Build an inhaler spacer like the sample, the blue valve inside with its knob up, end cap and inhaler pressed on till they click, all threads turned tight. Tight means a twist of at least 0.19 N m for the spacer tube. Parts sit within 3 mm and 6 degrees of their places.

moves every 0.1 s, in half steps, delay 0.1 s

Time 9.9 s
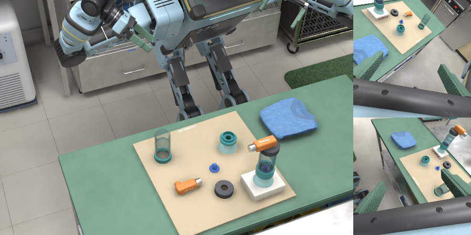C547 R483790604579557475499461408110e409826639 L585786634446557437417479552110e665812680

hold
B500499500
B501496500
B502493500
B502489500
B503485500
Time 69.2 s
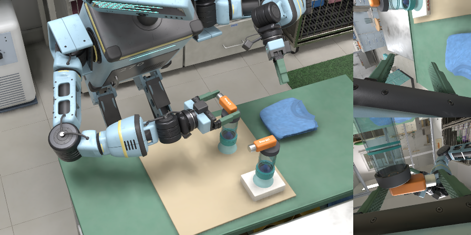C547 R544815565585501553447501585100e421826532 L587801572526564428509573568068e610795672

R500498500
R500484500
R500470500
R500464500
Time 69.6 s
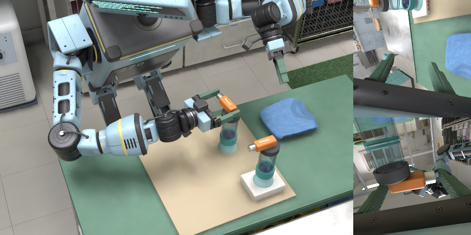C547 R544812565585501553447501585100e421825532 L587801572526564428509573568068e610795672

R500468500500500502460
R503480494495500509460
R506492489489500519460
R506498485487500522460
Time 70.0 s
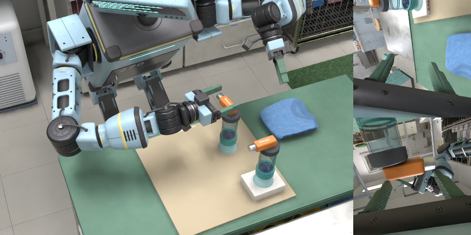C547 R544807564585509552447501585070e422813530 L587801572526564428509573568068e610795672

R504500484487500522460
R505500483486502524460
R505500483484502524460
R504498484484500524473
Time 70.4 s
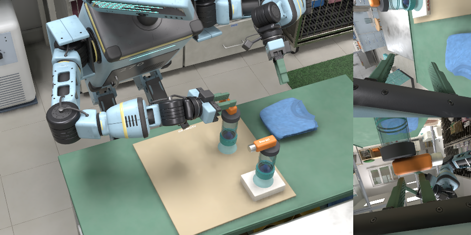C547 R545807561582527550448501585020e423802530 L587801572526564428509573568068e610795672

R504500484487500522500
R503506490492500513500
R501512496
R500514500
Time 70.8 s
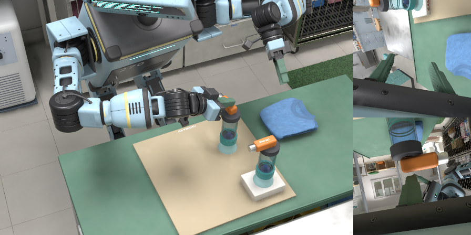C547 R546808558578541548447501585000e426792531 L587801572526564428509573568068e610795672

R500512500
hold
R500506500500500502500
hold
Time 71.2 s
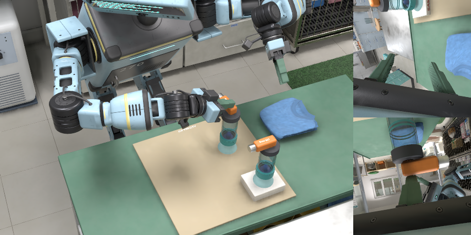C547 R546809558578540548447501585000e426792531 L586801572526564428509573568068e610795672

hold
R500516500
R500524500
R500532500
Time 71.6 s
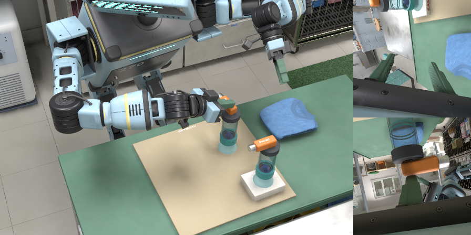C547 R546809558579539548448501585000e426793531 L586801572526564428509573568068e610795672

R500540500
hold
hold
R502530502
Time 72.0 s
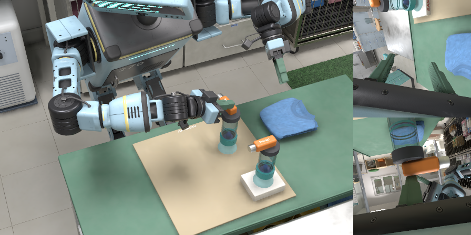C547 R546809558580537548448502585000e425794531 L586801572526564428510573568068e610795672

R502520502
R502512502
R502506500
R502504500
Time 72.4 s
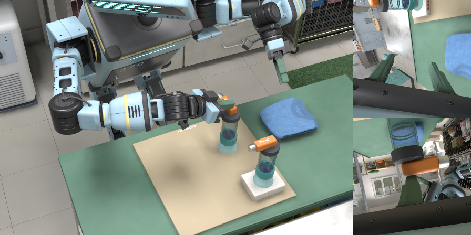C547 R546809558579539548448501585000e426793531 L586801572526564428509573568068e610795672

hold
hold
hold
R492490497
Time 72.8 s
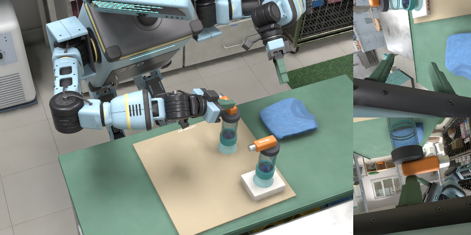C547 R546809558578540548447501585000e426792531 L586801572526564428509573568068e610795672

R485474492500500500540
R468460481500500500540
R454462473500500500540
R440472467500500500540
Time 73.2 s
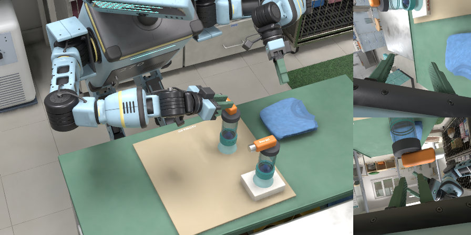C547 R541803555578541548448501585029e423790531 L587801572526564428509573568068e610795672

R436488466500500500534
R449496474
R466500483
R485500492
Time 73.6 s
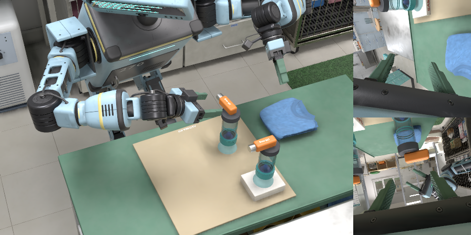C547 R529801549578541548448501585070e410791531 L586801572526564428509573568068e610795672

hold
R500500500
hold
hold
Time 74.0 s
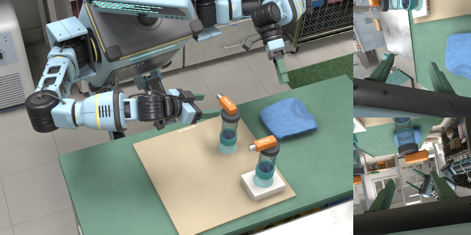C547 R528801548578541548447501585070e410791531 L587801572526564428509573568068e610795672

hold
hold
hold
hold
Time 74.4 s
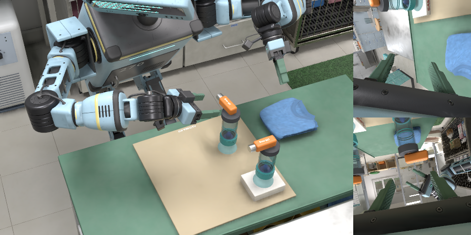C547 R528801548578541548448501585070e410791531 L587801572526564428509573568068e610795672

done
